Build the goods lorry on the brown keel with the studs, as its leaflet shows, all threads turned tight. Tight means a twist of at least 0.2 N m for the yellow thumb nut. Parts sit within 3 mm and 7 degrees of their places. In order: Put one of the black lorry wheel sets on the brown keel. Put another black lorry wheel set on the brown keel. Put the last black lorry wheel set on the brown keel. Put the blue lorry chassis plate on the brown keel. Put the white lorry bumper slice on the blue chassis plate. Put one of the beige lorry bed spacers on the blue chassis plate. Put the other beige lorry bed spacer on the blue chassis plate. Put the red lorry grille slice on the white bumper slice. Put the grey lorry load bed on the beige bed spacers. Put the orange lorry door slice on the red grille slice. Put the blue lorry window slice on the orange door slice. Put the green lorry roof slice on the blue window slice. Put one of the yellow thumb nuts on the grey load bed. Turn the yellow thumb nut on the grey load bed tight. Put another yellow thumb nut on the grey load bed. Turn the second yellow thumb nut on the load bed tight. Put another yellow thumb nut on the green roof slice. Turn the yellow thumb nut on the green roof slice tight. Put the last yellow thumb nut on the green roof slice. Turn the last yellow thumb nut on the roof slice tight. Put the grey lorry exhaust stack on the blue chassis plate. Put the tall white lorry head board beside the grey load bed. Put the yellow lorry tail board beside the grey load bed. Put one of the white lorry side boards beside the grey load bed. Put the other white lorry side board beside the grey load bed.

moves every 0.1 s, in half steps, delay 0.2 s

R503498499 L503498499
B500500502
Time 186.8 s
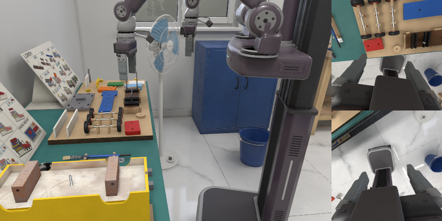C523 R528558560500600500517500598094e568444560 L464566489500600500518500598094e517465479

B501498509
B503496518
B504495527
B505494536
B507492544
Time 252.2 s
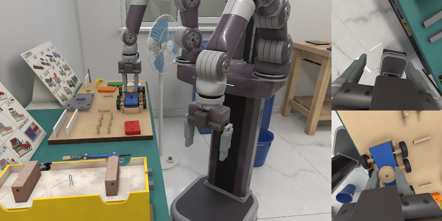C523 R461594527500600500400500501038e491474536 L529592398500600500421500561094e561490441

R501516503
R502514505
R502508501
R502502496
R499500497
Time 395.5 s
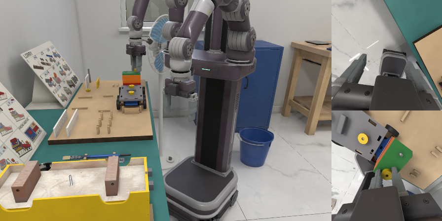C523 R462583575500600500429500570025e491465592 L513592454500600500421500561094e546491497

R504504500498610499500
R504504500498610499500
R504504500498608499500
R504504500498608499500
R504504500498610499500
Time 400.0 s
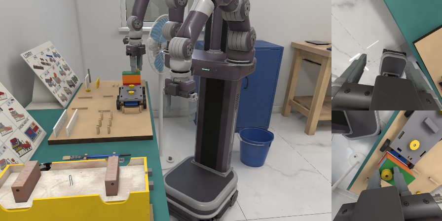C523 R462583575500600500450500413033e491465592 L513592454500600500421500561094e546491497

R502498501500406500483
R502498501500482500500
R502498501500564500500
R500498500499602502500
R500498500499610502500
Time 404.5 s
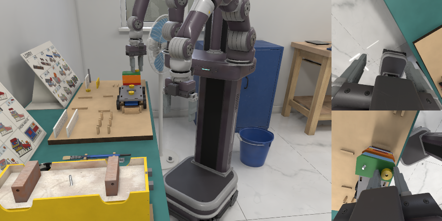C523 R462584575500600500577500564033e491465592 L513592454500600500421500561094e546491497

R501498503500390500500
R501498503500392500500
R502500501500392500500
R502500501500390500500
R500498500500390500500
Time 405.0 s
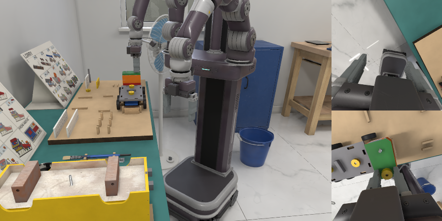C523 R462583575500600500485500599033e491465592 L513592454500600500421500561094e546491497

R501498503502392501500
R501498503502392501500
R502498501500390500500
R502498501500390500500
R502500501500392500500
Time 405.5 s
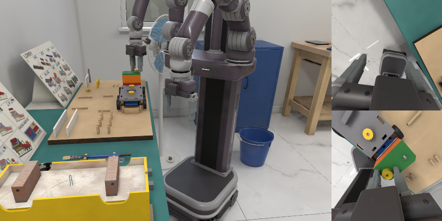C523 R462583575500600500408500538033e491465592 L513592454500600500421500561094e546491497

R502500501500392500500
R501498503500390500500
R501498503499390502500
R502498501499392502500
R502498501500392500500
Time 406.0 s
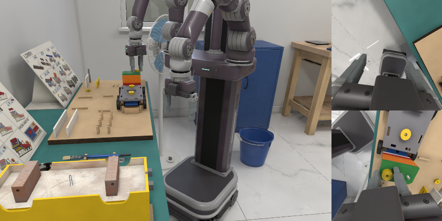C523 R462583575500600500420500440033e491465592 L513592454500600500421500561094e546491497

R502498501500390500500
R501498503500390500500
R501498503499406502483
R502500501499482502500
R502500501500564500500
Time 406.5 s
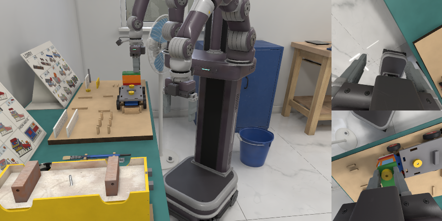C523 R462583575500600500508500400033e491465592 L513592454500600500421500561094e546491497

R502500501500604500500
R502500501500610500500
R502500501500610500491
R502500501500610500500
R502500501498610499500
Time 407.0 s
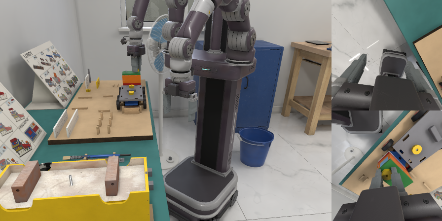C523 R462583575500600500446500416023e491465592 L513592454500600500421500561094e546491497

R502500501498608499500
R502500501498610499500
R502500501498610499500
R504500502498610499500
R504500502498610499500
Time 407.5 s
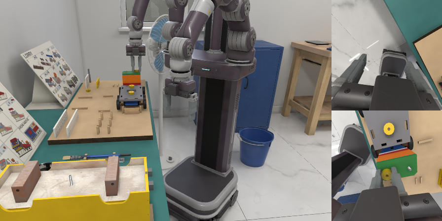C523 R462583575500600500400500503023e491465592 L513592454500600500421500561094e546491497

R504500502498610499500
R504500502498608499500
R504500502498608499500
R504500502498610499500
R504500502498610499500
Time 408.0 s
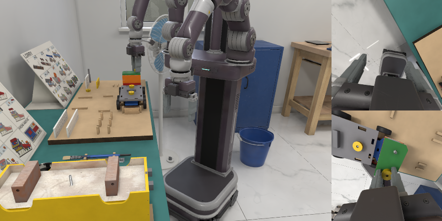C523 R462583575500600500450500587023e491465592 L513592454500600500421500561094e546491497

R504500500498610499500
R504500500498608499500
R504500500498610499500
R504500500498610499500
R504500500498610499500
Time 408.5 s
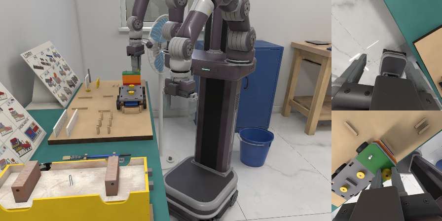C523 R462584575500600500557500582023e491465592 L513592454500600500421500561094e546491497

R503500499498608499500
R503500499498608499500
R503500499498610499500
R503500499498610499500
R503500499499610502500
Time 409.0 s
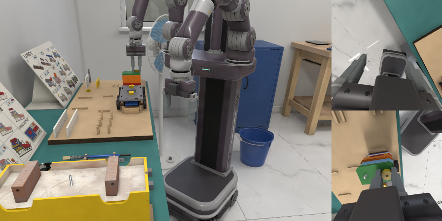C523 R462584575500600501600500505023e491465592 L513592454500600500421500561094e546491497

R503500499499602502500
R503500499500564500500
hold
hold
hold
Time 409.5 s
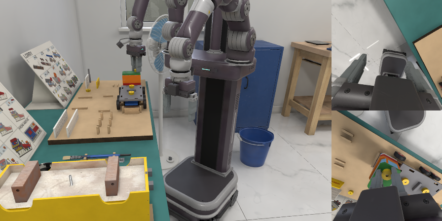C523 R462584575500600501573500432023e491465592 L513592454500600500421500561094e546491497

R503500499499454502510
R503500499499408502500
R502500501500390500500
R502498501500390500500
R500498500500392500500
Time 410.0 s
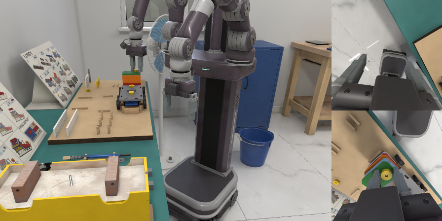C523 R462584575499600500595501468033e491465592 L513592454500600500421500561094e546491497

R501498503500390500500
R501498503500390500500
R502498501500392500500
R502498501500392500500
R502498501500390500500
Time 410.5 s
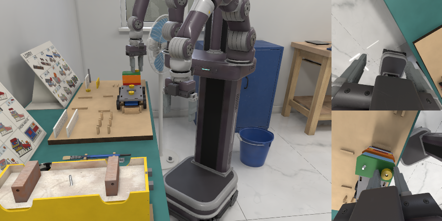C523 R462584575500600500576500565033e491465592 L513592454500600500421500561094e546491497

R502498501500390500500
R502500501500392500500
R501500503502392501500
R501498503502390501500
R502498501500390500500
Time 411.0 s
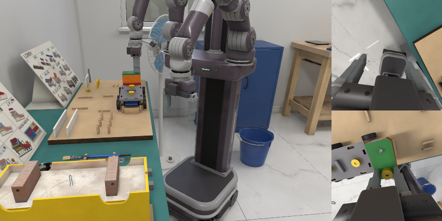C523 R462584575500600500485500599033e491465592 L513592454500600500421500561094e546491497

R502498501500392500500
R501498503500392500500
R499498502500390500500
R500500500502390501500
R502500501502392501500
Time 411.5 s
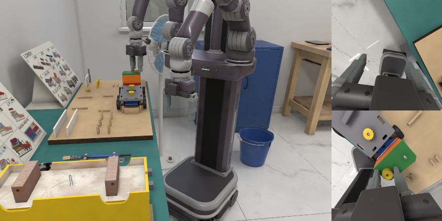C523 R462584575500600500407500538033e491465592 L513592454500600500421500561094e546491497

R502498501500392500500
R502498501500392500500
R501498503499392502500
R501498503499390502500
R502498501500390500500
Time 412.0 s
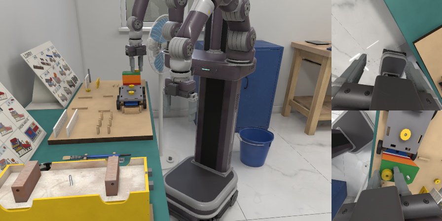C523 R462584575500600500419500441033e490465592 L513592454500600500421500561094e546491497

R502500501500392500500
R502500501500392500500
R502498501500406500483
R502498501500482500500
R502498501499564502500
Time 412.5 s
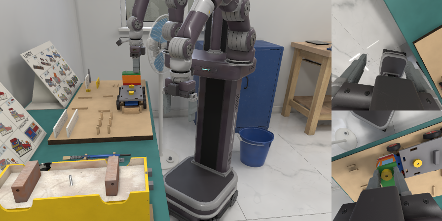C523 R462584575500600500507500400033e490465592 L513592454500600500421500561094e546491497

R502498501499602502500
R502498501500610500500
R502498501498610499500
R502498501498610499500
R502498501500610500500
